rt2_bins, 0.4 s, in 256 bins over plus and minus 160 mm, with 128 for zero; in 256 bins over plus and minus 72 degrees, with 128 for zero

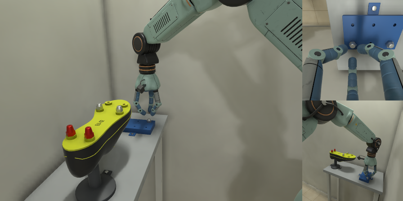R 417 -371 68, 0 0 -100, 77 -64 0, 22, tips 0 -19 147, 16 9 147, -17 9 147. Base. Camera 349 329 368, 8 -94 -34, -100 -7 -3

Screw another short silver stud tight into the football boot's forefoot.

0 128 128 121 128 128 128 216 128 128 128 128 128 128 128 128 128 128 128 128
